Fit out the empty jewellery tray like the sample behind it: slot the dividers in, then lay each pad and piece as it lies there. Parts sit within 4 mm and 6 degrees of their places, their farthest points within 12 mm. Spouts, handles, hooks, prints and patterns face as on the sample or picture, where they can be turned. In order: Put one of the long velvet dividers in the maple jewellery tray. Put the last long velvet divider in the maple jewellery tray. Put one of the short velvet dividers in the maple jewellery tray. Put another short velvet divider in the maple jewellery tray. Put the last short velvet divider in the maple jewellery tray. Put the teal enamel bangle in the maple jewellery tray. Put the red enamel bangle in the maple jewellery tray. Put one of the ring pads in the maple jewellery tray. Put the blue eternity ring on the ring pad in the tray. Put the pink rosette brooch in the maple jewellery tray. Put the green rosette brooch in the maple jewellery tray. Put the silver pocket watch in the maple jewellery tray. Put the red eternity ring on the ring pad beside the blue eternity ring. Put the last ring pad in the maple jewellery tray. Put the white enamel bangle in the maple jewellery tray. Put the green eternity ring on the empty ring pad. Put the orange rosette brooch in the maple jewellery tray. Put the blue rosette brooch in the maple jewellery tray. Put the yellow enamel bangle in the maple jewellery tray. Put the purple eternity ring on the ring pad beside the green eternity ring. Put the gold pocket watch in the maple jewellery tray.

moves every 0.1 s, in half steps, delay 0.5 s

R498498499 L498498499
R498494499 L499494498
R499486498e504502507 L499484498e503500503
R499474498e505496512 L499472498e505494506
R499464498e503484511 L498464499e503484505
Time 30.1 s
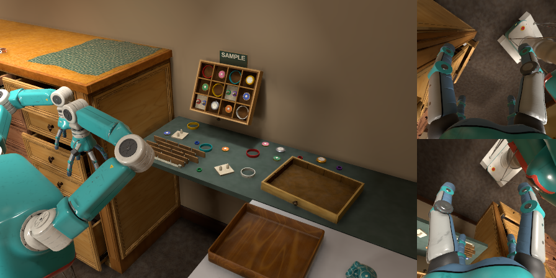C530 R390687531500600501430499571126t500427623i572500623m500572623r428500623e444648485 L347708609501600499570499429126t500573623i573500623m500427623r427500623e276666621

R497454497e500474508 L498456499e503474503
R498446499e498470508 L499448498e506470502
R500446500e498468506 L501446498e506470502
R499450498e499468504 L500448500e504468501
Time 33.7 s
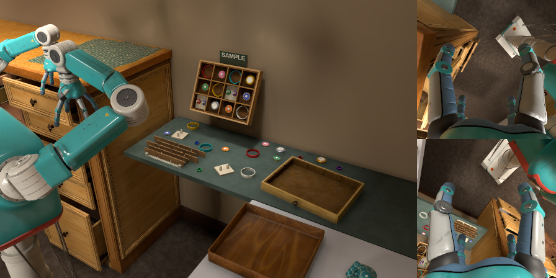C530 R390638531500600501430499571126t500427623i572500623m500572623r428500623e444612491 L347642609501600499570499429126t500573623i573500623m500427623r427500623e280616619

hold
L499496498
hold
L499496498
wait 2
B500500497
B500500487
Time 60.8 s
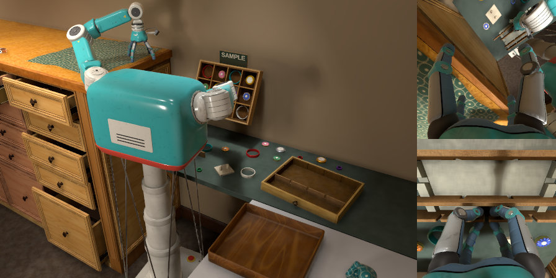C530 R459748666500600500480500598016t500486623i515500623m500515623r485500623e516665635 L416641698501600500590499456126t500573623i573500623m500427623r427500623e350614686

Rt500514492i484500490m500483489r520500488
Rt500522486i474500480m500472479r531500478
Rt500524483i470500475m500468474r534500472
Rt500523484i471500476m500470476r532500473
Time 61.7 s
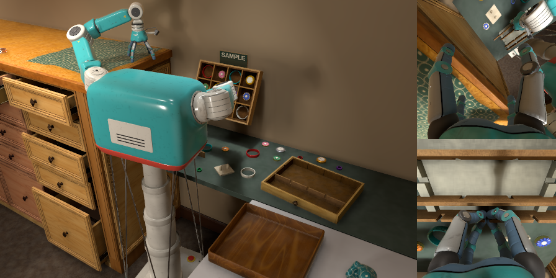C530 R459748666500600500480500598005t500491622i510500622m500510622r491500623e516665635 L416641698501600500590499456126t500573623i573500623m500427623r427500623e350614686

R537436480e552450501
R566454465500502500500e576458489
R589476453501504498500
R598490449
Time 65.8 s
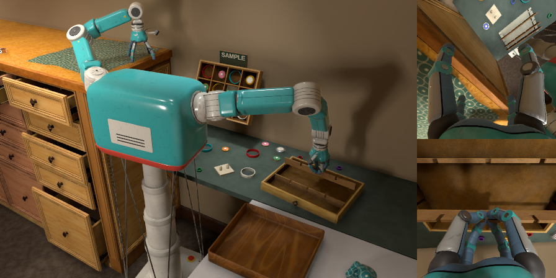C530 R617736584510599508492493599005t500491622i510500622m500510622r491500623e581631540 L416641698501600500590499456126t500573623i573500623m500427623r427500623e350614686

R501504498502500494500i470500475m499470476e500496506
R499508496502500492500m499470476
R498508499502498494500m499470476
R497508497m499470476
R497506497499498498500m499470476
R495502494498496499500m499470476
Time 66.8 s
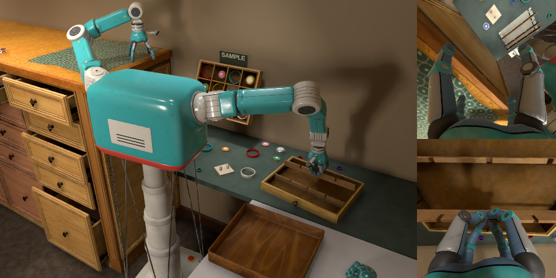C530 R617738584514599509490493599005t500491622i510500622m500510622r491500623e581631541 L417641698501600500590499456126t500573623i573500623m500427623r427500623e350615686

R497506497505500506500m499470476
R495504494503504503500m499470476
R495504494497504503500m498470476
R499506498490500507500m498470476
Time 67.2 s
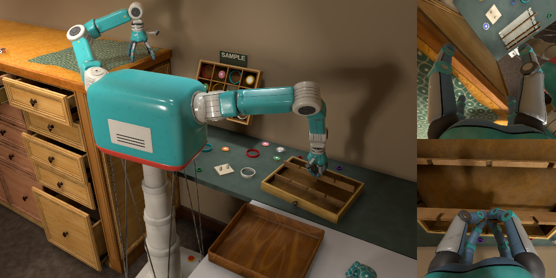C530 R616739584513599509490492599005t500491622i510500622m500510622r491500623e582632541 L417641698501600500590499456126t500573623i573500623m500427623r427500623e350615686

R502508501486498511500i470499475m498470476
R502510501489500509500i470499475m498470476
R500510500494500507500t499521485i470499475m498470476
R498510499497500503500t499521485i470499475m498470476
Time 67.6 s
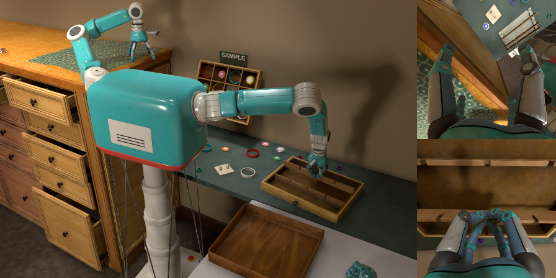C530 R616741584511599512492489599005t500491622i510500622m500510622r491500623e582632541 L417641698501600500590499456126t500573623i573500623m500427623r427500623e350615686

R498512499495502503500t499521485i470499475m498470476r532499473
R498514499t499521485m498470476
R497514497t499521485i470499475m498470476r532499473
R497512497i470499475m498470476r532499473
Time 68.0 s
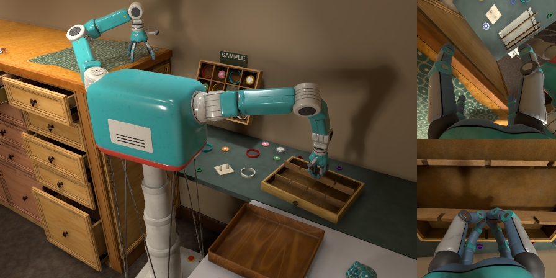C530 R617742584505600504491496600005t500491622i510500622m500510622r491500623e583635546 L417641698501600500590499456126t500573623i573500623m500427623r427500623e350615686

R497512497i470499475m498470476r532499473
R499512498m498470476
R499510498t499521486m498470476r532499474
Rt499521486m498470476r532499474
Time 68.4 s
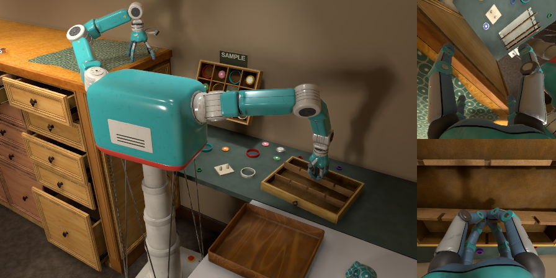C530 R617745584503600502492498600005t500491622i510500622m500510622r491500623e584637548 L416641698501600500590499456126t500573623i573500623m500427623r427500623e350615686

R497502497500500500500t499521486m498470476r532499474
Rt499521486m498470476r532499474
Rt499519487i473499478m498472479r530499477
Rt500509495i486500492m499486492r515500491
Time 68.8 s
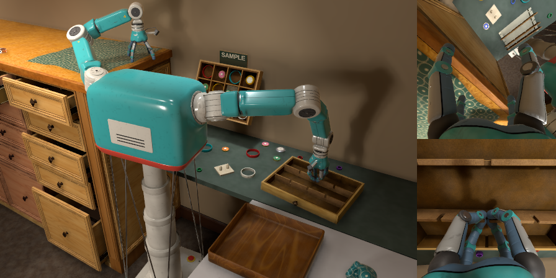C530 R617747584503600502492498600005t500491622i510500622m500510622r491500623e584638549 L416641698501600500590499456126t500573623i573500623m500427623r427500623e350615686

Rt500499500i501500500m500501500r499500500
Rt500498500i502500500m500502500r498500500
R499500496t500497500i503500500m500503500r498500500
Rt500497500i504500500m500503500r497500500
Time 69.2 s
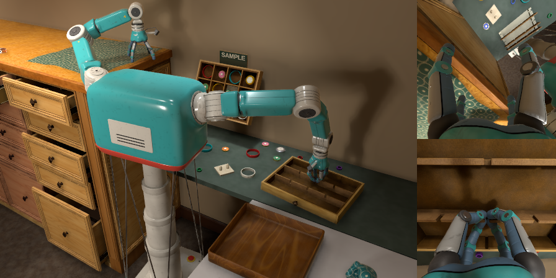C530 R617747584503600502492498600006t500491623i510500622m500510622r490500623e584638549 L416641698501600500590499456126t500573623i573500623m500427623r427500623e350615686

Rt500495500i506500501m500505500r495500500
Rt500495500m500505500r494500499
Rt500497500i503500500m500505500
R498496499i501500501m500501501r498500500
R498484499
R498464501
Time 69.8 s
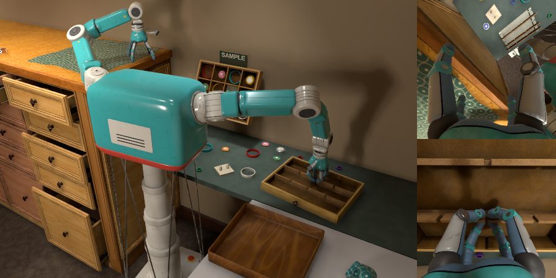C530 R617747584503600502492498600014t500487623i513500622m500514623r486500623e584638549 L417641698501600500590499456126t500573623i573500623m500427623r427500623e350615686

R482452513m500499500r501500500
R458448529
R433458545
R418476553e499482512
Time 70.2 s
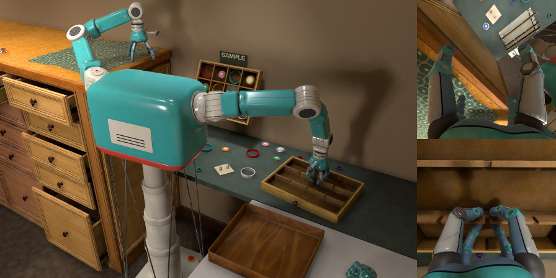C530 R616747584503600502492498600022t500483623i517500623m500518623r482500623e584637548 L417641698501600500590499456126t500573623i573500623m500427623r427500623e350615686

R411490555
R409494557
R405496554
R404498551
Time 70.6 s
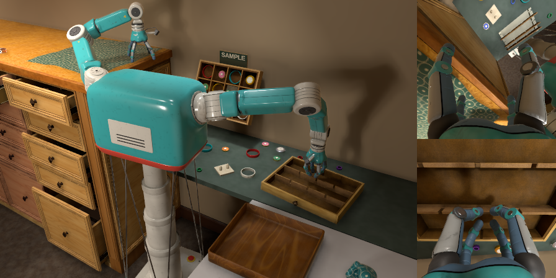C530 R610738588503600502492498600021t500483623i517500624m500517623r482500623e582632545 L416641698501600500590499456126t500573623i573500623m500427623r427500623e350615686

R404498549
R404498549e503506561
R403496547500500500500e500506571
R402496542
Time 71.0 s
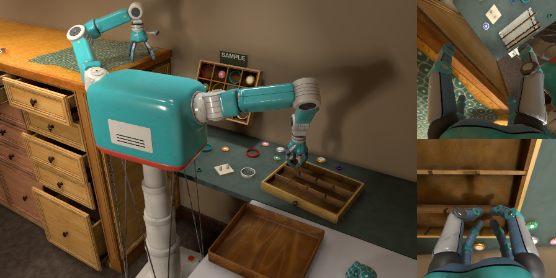C530 R591736601503600502492498600021t500483623i517500624m500517623r483500623e583630551 L417641698501600500590499456126t500573623i573500623m500427623r427500623e350615686

R401498540
R399498539
R400498537
R398498535498500499500e476522591
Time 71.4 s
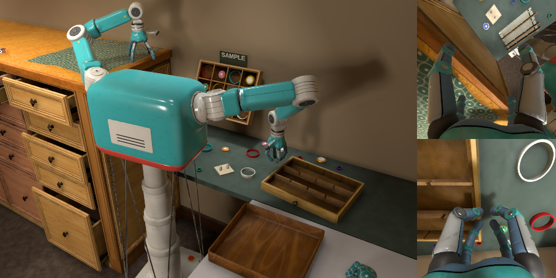C530 R572736611503600503491498600021t500483623i517500624m500517623r483500623e584632560 L417641698501600500590499456126t500573623i573500623m500427623r427500623e350615686

R397498533498498501500e469518593
R397496533499496502500
R398496529
R397498526500496500500
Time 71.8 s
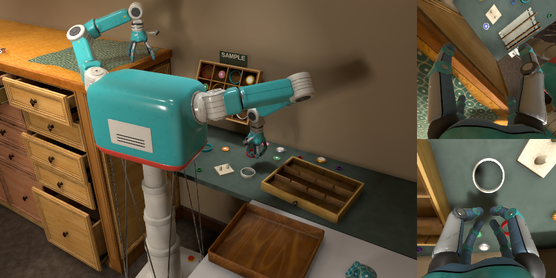C530 R548736622503600502491498600021t500483623i517500624m500517623r483500623e582637581 L417641698501600500590499456126t500573623i573500623m500427623r427500623e350615686

R395498524
R394498521499496502500e433524579
R394498521499496502500e426522574
R394496519499496502500e420522568
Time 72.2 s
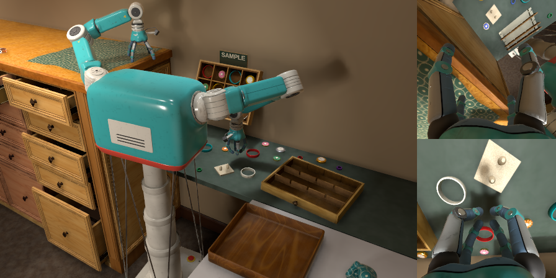C530 R525736630503600502490499599021t500483623i517500624m500517623r483500623e573642601 L416641698501600500590499456126t500573623i573500623m500427623r427500623e350615686

R396496515
R394498515500496500500
R392498512500496500500
R391498510499496502500
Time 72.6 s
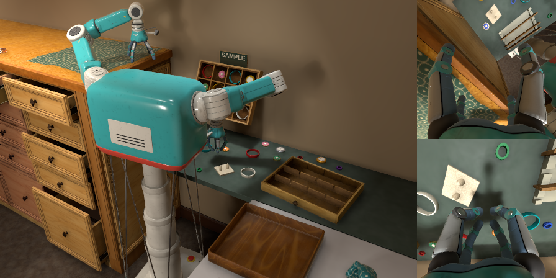C530 R502736635502600501487499599021t500483623i517500624m500517623r483500623e559648618 L417641698501600500590499456126t500573623i573500623m500427623r427500623e350615686

R392498506
R393498504501496502500e405514527
R397500503
R405502504500496500500
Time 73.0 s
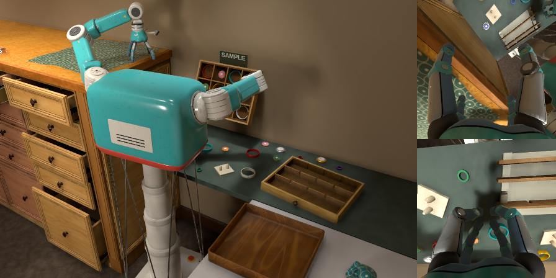C530 R479736639502600500484500599021t500483623i517500624m500517623r483500623e540653630 L417641698501600500590499456126t500573623i573500623m500427623r427500623e350615686

R431512501
R461522499
R484518499501500502500
R496506499
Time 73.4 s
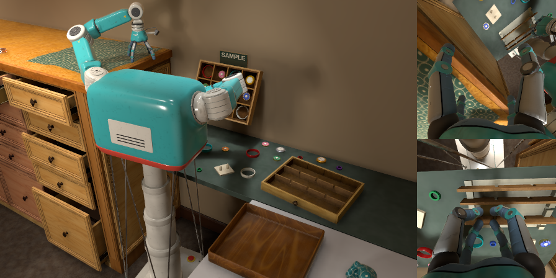C530 R455736641500600500482500598021t500483623i517500624m500517623r483500623e519657636 L417641698501600500590499456126t500573623i573500623m500427623r427500623e350614686

R501500498
hold
hold
hold
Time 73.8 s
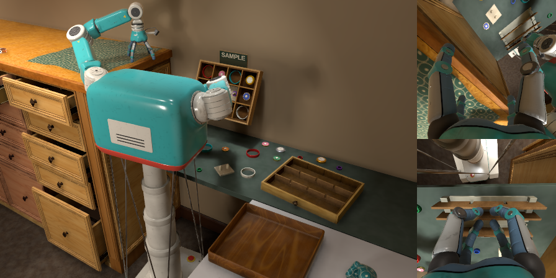C530 R442740641501600500481500598021t500483623i517500624m500517623r483500623e509661636 L416641698501600500590499456126t500573623i573500623m500427623r427500623e350615686

hold
R498514499
R498530499
R498534499
R500528500
R500514500
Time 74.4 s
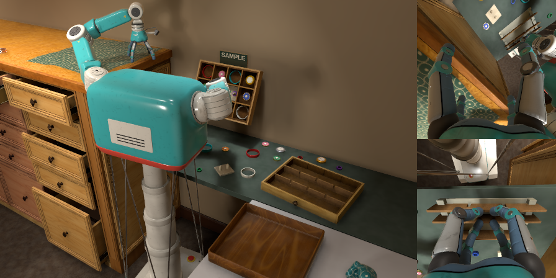C530 R442740641500600500481500598021t500483623i517500624m500517623r483500623e509661636 L416641698501600500590499456126t500573623i573500623m500427623r427500623e350615686

hold
hold
Rt500503500i495500499m500495499r504500500
Rt500504500i494500499
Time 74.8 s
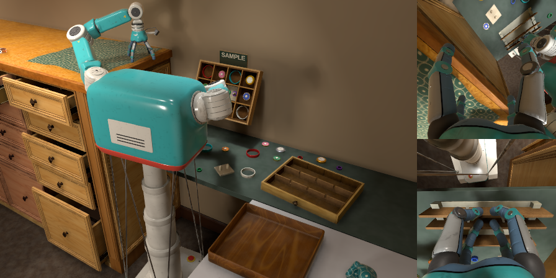C530 R442746642500600500481500598021t500483623i517500624m500517623r483500623e508666635 L416641698501600500590499456126t500573623i573500623m500427623r427500623e350615686

Rt500504500i494500500m500495500r505500500
Rt500504500i495500500m500496500r505500500
Rt500504500i495500500m500496500r505500500
Rt500504500i500500499m500501500r501500500
Rt500508496i486500492m500487493r513500493
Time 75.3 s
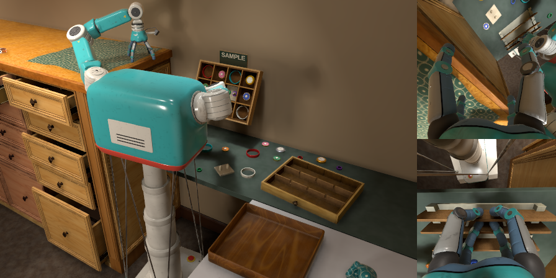C530 R442748642500600500481500598016t500485623i514500623m500514623r485500623e508666635 L416641698501600500590499456126t500573623i573500623m500427623r427500623e350615686

Rt500516489i475500482m500475483r525500483
Rt500521483i467500473m500467473r532500473
Rt500520485i469500475m500469475r531500475
Rt500519486
hold
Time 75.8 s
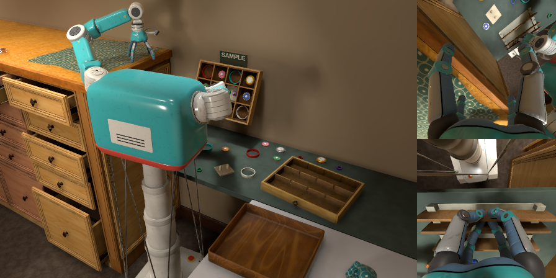C530 R442748642500600500481500598010t500489624i512500624m500513624r488500624e508666635 L416641698501600500590499456126t500573623i573500623m500427623r427500623e350615686

hold
R501478498
R504456499
R519440499499504498500e524460509
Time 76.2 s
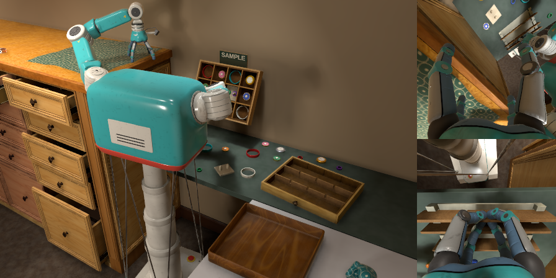C530 R442748642500600500480500598005t500491621i509500622m500510622r490500622e508666635 L416641698501600500590499456126t500573623i573500623m500427623r427500623e350615686

R542438500499512498500e546454507
R573454500498522499500
R599476497498528499500
R608492494499530498500
R609496492499532498500
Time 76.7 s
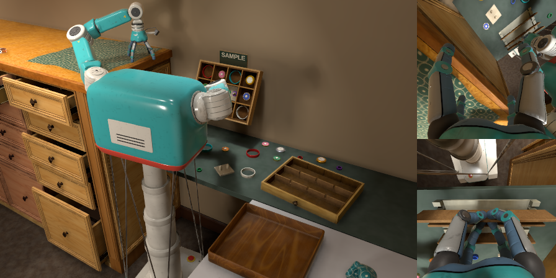C530 R444740642500600500482500598005t500491621i509500622m500510622r490500622e511661636 L416641698501600500590499456126t500573623i573500623m500427623r427500623e350615686

R607498489499532498500
R608498488499532498500e589484457
R606498485497532497500e585482452
R606498481497534497500e585482444
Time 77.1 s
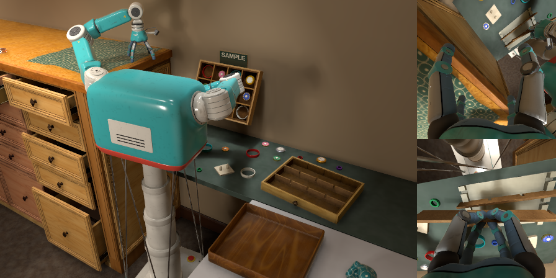C530 R463734641501600499501501600005t500491621i509500622m500510622r490500622e530655634 L417641698501600500590499456126t500573623i573500623m500427623r427500623e350615686

R607498477499534498500t500518487i470501476r530501475e584482435
R607496477499532496500
R605496474499532496500
R603498469499532496500
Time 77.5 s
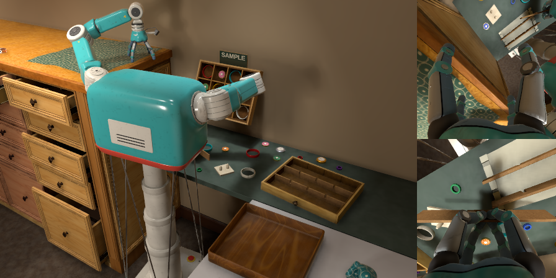C530 R487734639502600497525502597005t500491621i509500622m500510622r490500622e550652624 L417641698501600500590499456126t500573623i573500623m500427623r427500623e350615686

R603498467499534496500
R602498465499534496500i470501476m500469475r530501475
R601498461499532498500i470501476r530501475e544476413
R600496458499532498500i470501476r530501475e533472414
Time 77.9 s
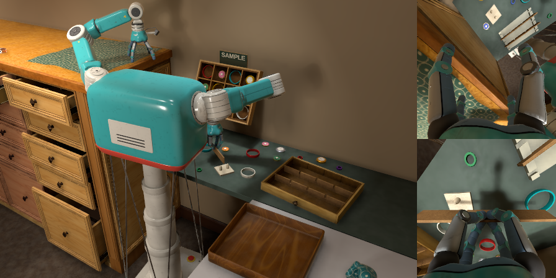C530 R511734634503600496549502587005t500491621i509500622m500510622r490500622e568648609 L417641698501600500590499456126t500573623i573500623m500427623r427500623e350615686

R598496456499532496500i470502476r530501475e528476412
R597498453499532496500i470502476r530502475e521480412
R597498453499532496500i470502476r530502475e516476415
R596498449500534494500i470502476r530502475
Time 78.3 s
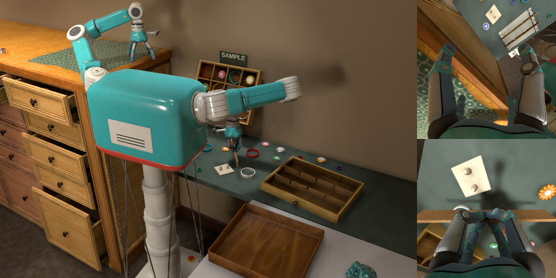C530 R533734626504600494569501572005t500491621i509500622m500510622r490500622e579644589 L417641698501600500590499456126t500573623i573500623m500427623r427500623e350615686

R593498446502532494500i470502476r530502475
R593498444501532496500i470502476r530502475
R592498441499532496500i470502476r530502475
R589498438499532496500i470502476r530502475
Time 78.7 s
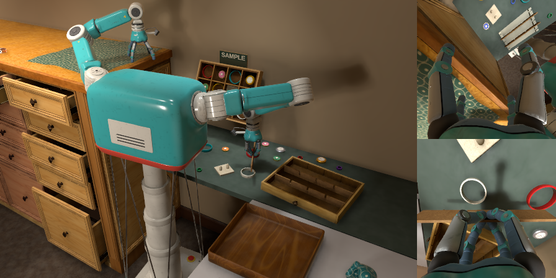C530 R555734616505600492585500553005t500491621i509500622m500510622r490500622e584638570 L417641698501600500590499456126t500573623i573500623m500427623r427500623e350614686

R582498440501528496500i470502476m500469474r530502475
R574500446501526496500i470502476r530502475
R556504458499520496500i470502476r530502475
R537506471499514498500i470502476r530502474
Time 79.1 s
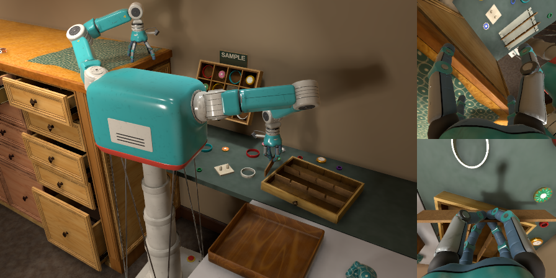C530 R576734603507599491595496531005t500491621i509500622m500510622r490500622e584634554 L416641698501600500590499456126t500573623i573500623m500427623r427500623e350614686

R517504484i470502476r530502474
R506502495501502498500i470502476r530502474
Ri470502477r530502475
R498498499i470502477r530502475
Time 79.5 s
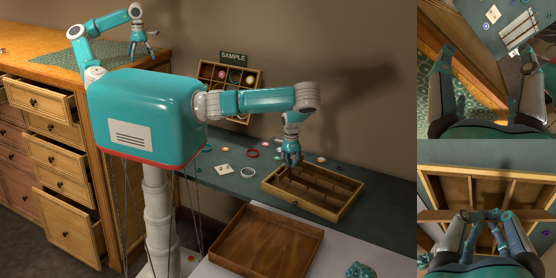C530 R592734591508599490599494512005t500491621i509500622m500510622r490500622e582632544 L416641698501600500590499456126t500573623i573500623m500427623r427500623e350614686

Ri470502477r530502475
Ri470502477r530502475
Ri470503477r530502475
Ri470503477r530503475
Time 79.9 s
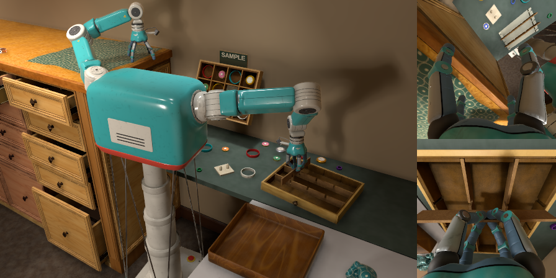C530 R594735589508599489599493509005t500491621i509500622m500510622r490500622e582632544 L416641698501600500590499456126t500573623i573500623m500427623r427500623e350614686

Ri470503477r530503475
Ri470503477r530503475
Ri470503477r530503475
R501500502i470503477r530503475
R503504505498500499500i470503477r530503475
R502504507497500497500i470503477r530503475
R502504507i470503477r530503475
R503506505498500499500i470503477r530503475
R502508501498500501500i470503477r530503475
R498506501498498501500i470503476r530503474
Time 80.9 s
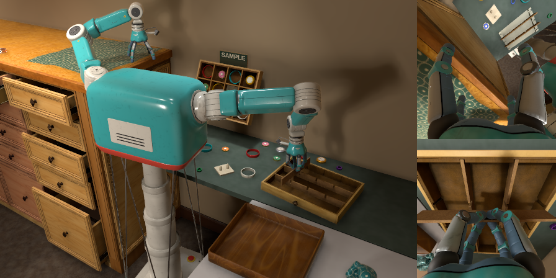C530 R595736590508599489599493509005t500491621i509500622m500510622r490500622e583633545 L416641698501600500590499456126t500573623i573500623m500427623r427500623e350614686

R493504502500494500500i470503476r530503474
R498502501i470503476r530503474
R504502499502502499500i470503477r530503475
R506504500506504495500i470503477r530503475
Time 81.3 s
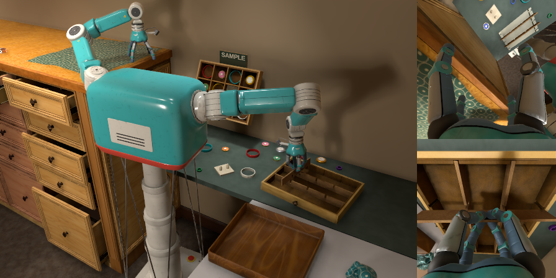C530 R595737591509599488599492509005t500491621i509500622m500510622r490500622e583634547 L416641698501600500590499456126t500573623i573500623m500427623r427500623e350614686

R504506501508500494500t500518488i470503477r530503475
R500498500500500500500i470503477r530503475
Ri470503477r530503475
Ri470503476r530503474
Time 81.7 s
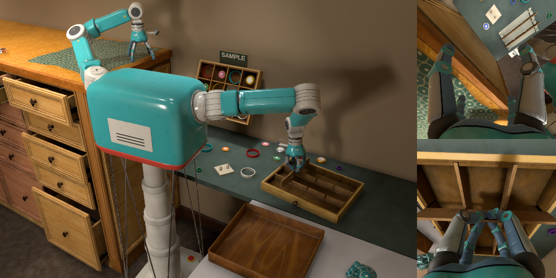C530 R595739592509599487599492511006t500491621i509500622m500510622r490500622e583635548 L416641698501600500590499456126t500573623i573500623m500427623r427500623e350614686

Ri470503476r530503474
Ri470503476r530503474
Ri470503476r530503475
Ri470503476r530503474
